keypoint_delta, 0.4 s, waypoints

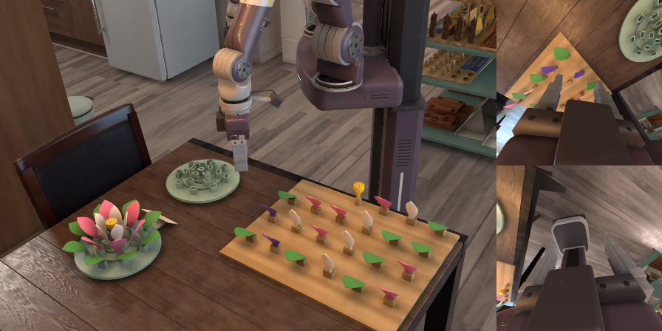R -70 660 1635, 0 100 0, 1 0 100, 94. L -63 654 1053, 0 100 0, -1 0 100, 62. Base. Camera 872, -4 54 84, 100 7 0

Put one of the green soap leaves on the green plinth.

R500500500500500499500500499 L603534387466500493535499509 B500500500
